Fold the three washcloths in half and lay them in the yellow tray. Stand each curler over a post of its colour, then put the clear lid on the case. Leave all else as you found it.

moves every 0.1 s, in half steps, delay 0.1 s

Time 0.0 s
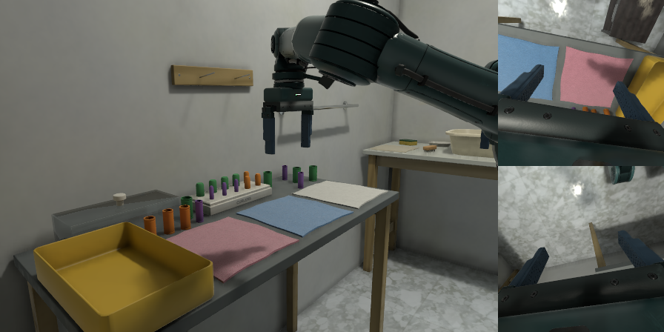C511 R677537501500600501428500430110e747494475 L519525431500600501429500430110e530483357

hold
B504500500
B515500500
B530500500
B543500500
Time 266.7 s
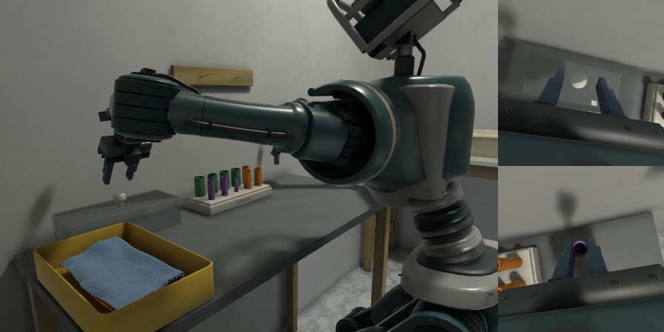C511 R522551582458582539567500574021e619515553 L412546459457582539567500574050e463501368

R480482463e482484500
R482484462
R485486458
R485488454
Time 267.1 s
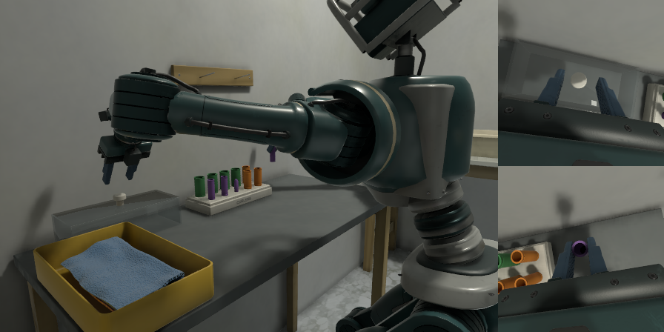C511 R517547573458582539567500574021e615512553 L412546459457582539567500574050e463501368

R485488454
R485488454
R486490452
R485492454
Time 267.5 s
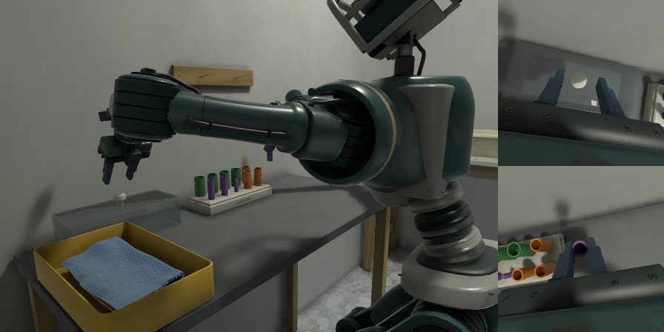C511 R514545561458582539567500574021e610510553 L412546459457582539567500574050e463501368

R483494456
R481496457
R477498457
R474500461500502500500
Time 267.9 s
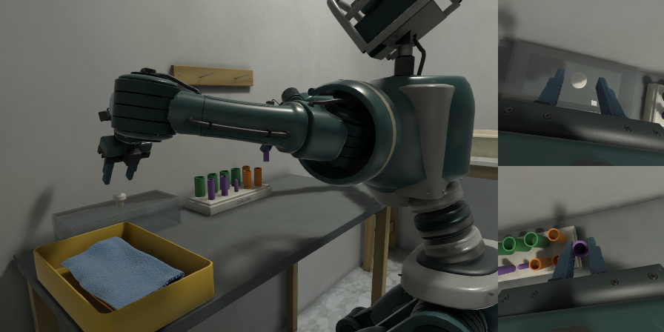C511 R510544553458582539567500574021e605510553 L412546459457582539567500574050e463501368

R472500462
R472500462
R470500460e459490489
R468500460
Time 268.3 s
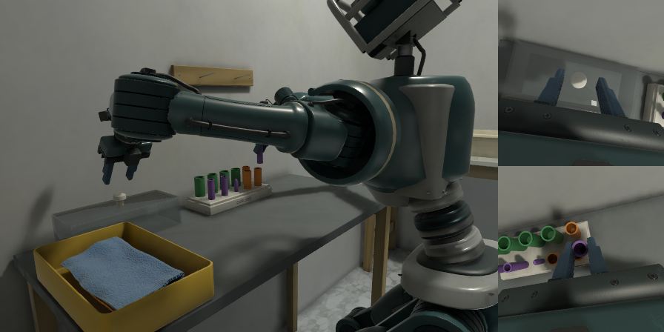C511 R503544543458582539568500573021e595508550 L412546459457582539567500574050e463501368

R468500460
R468500460
R468500460
R468500462
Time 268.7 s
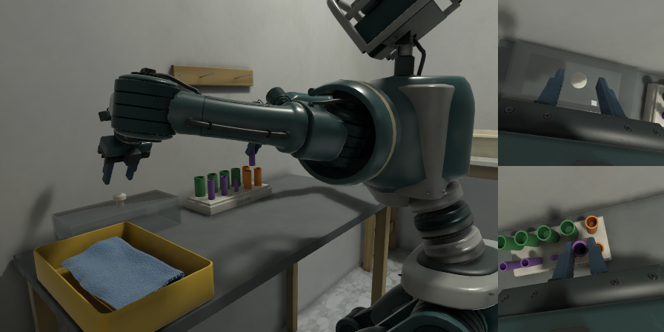C511 R496544534458582539568500573021e585508547 L412546459457582539567500574050e463501368

R468500464502500500500
R470500466
R471500468
R473500473
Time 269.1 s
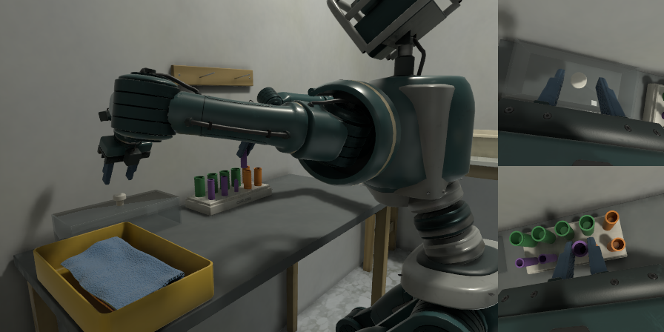C511 R489544527459582539568499573021e576507543 L412546459457582539567500574050e463501368

R477506475
R480514478
R486520484
R491520491
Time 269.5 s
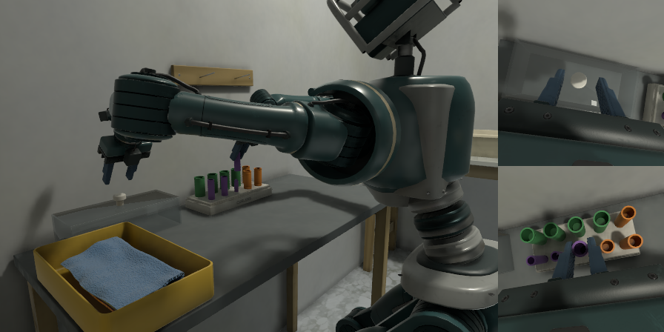C511 R485546522459582539568499573021e571508540 L412546459457582539567500574050e463501368

R495518495
R496518498
R498516498
R500512500
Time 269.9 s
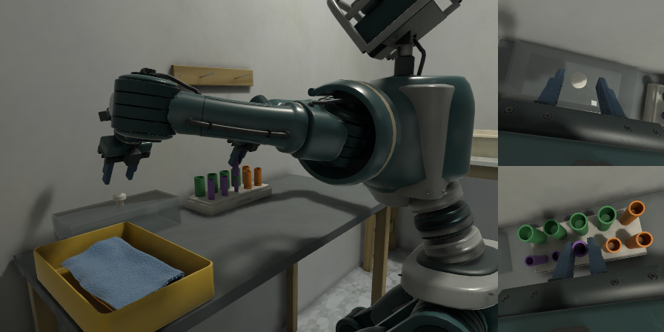C511 R484550522459582539568499573021e570510539 L412546459457582539567500574050e463501368

hold
hold
R500500500
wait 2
R500502498500498502500
R502506498
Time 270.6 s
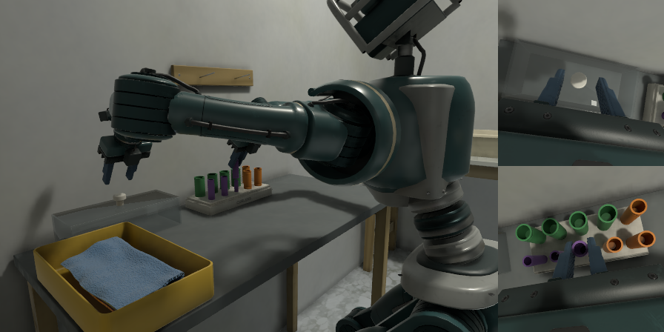C511 R484551522458582539568500573021e570511539 L412546459457582539567500574050e463501368

R502508500
R500510500
R500512500
R500512498
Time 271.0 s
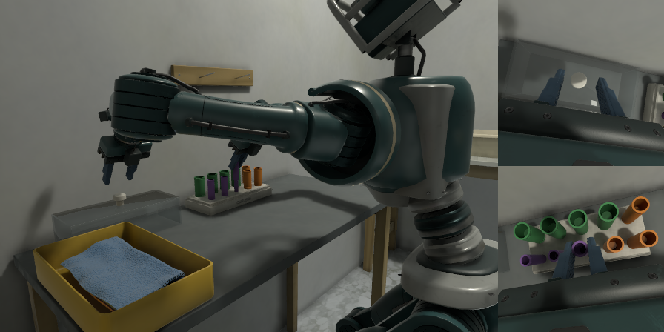C511 R484553522457582539567500574021e571512540 L412546459457582539567500574050e463501368

R500510500
R500510500
R500510500
R500510500
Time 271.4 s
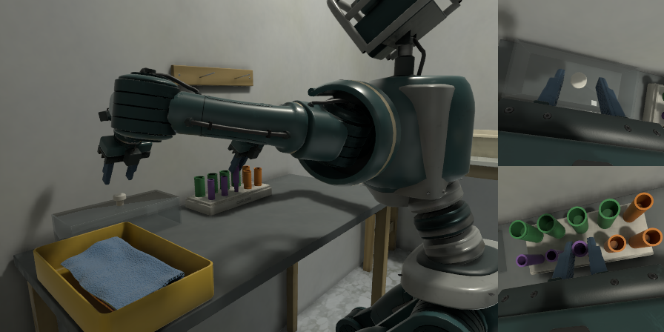C511 R484555522457582539567500574021e571513540 L412546459457582539567500574050e463501368

R500510500
R500510500
R500510500
R500510500
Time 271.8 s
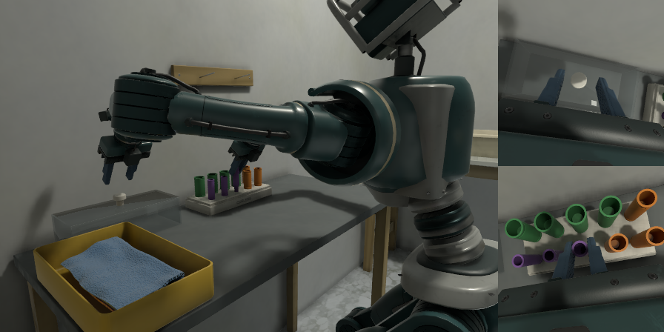C511 R484558522457582539567500574021e571514540 L412546459457582539567500574050e463501368

R500512500
R500512500
R500510500
R500510498
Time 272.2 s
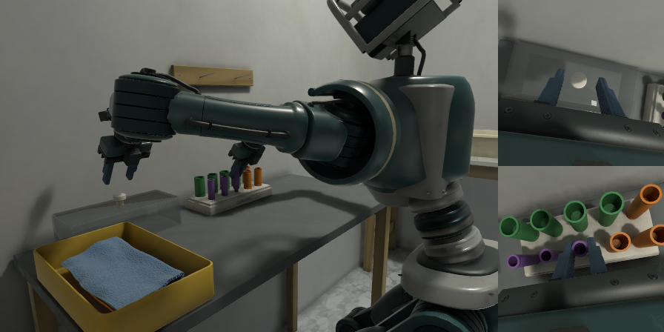C511 R484560522457582539567500574021e571516540 L412546459457582539567500574050e463501368

R500510498e500498500
R500510500
R500510500
R500512500
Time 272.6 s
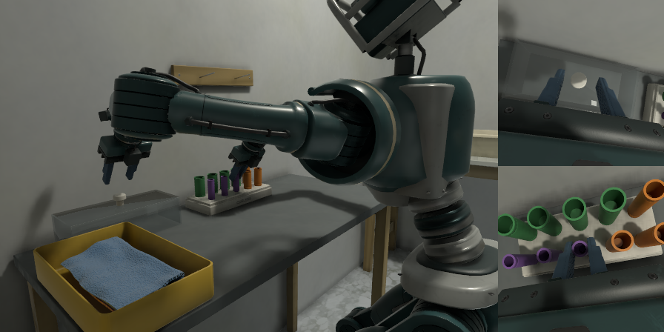C511 R484562521457582539567500574021e571516540 L412546459457582539567500574050e463500368

R500510500
R500500500
hold
hold
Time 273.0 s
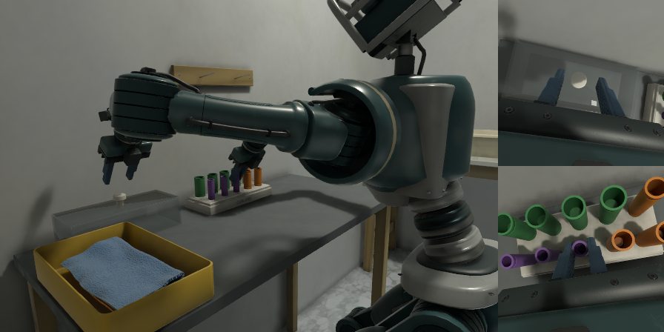C511 R484563521457582539567500574021e571516540 L412546459457582539567500574050e463501368

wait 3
R500500500500500500510
R500500500500500500509
hold
hold
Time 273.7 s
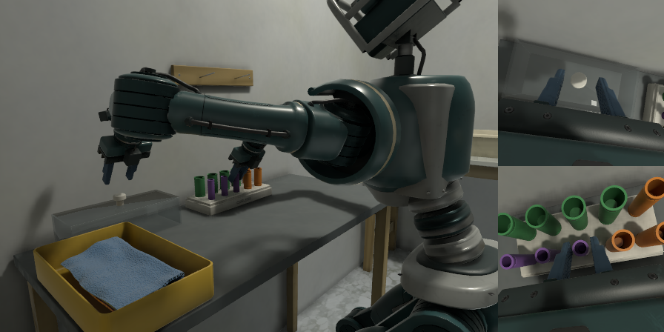C511 R484563521457582539567500574030e571516540 L412546459457582539567500574050e463501368

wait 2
R500496500
R500490500
R502484498
R504480496
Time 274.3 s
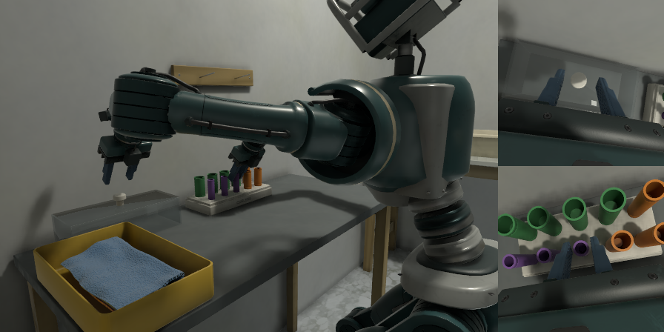C511 R484561521457582539567500574030e571516540 L412546459457582539567500574050e463500368

R504474496
R507470495
R513470489
R522470486
